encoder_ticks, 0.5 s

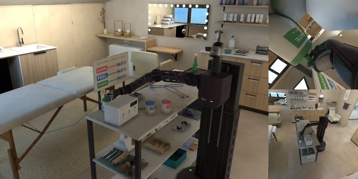R joints 22 88 -60 52 -121 -45 136, 441 -704 987, 71 -71 -2, 71 71 2, 7, tips 13 31 104, 21 52 106, 5 49 103, -8 36 47, -18 35 43. Torso joints 643. Base. Camera 1575 700 1713, -67 -65 -35, -69 72 0
2302,3048,1364,2641,675,1537,3595,7,13,31,104,21,52,106,5,49,103,-8,36,47,-18,35,43,643,0,0,2048

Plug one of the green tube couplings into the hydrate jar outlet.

2300,3050,1362,2643,679,1535,3594,0,16,42,100,19,46,104,5,45,102,-8,35,48,-18,34,43,643,0,0,2048
